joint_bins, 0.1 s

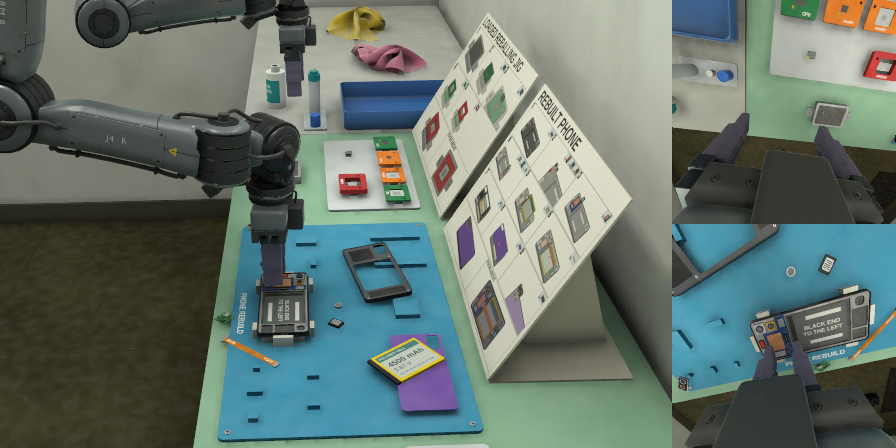R joints -18 2 7 103 -47 -84 46, 298 -242 45, 0 1 -100, -8 -100 -1, 25. L joints -15 -3 14 117 11 -101 -28, 329 335 146, 2 -2 -100, -4 -100 2, 94. Torso joints 609. Base. Camera 358 -1350 706, 3 88 -47, 100 -3 -1

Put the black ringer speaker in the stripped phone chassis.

136 125 137 122 131 126 128 60 128 128 128 128 128 128 128 255 128 128 128 128
